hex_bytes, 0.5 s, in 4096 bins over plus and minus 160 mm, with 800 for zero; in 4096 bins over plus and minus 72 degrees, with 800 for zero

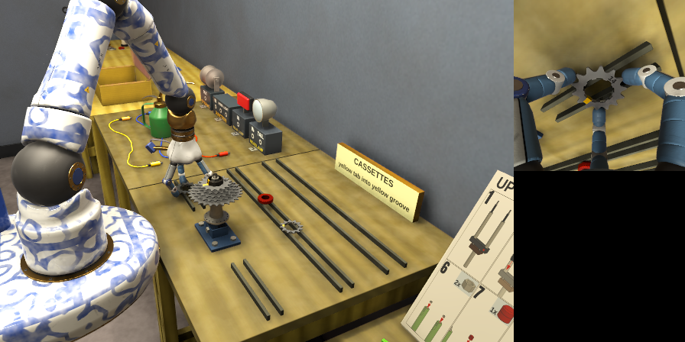R -183 584 1013, 0 100 -1, 61 0 79, 59, tips 0 -38 142, 32 19 142, -32 18 142. Base. Camera 603, 1 46 89, 100 -2 0

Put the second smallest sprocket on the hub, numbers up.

7F97F9741800800800B0A800800800800800800800800800800800800
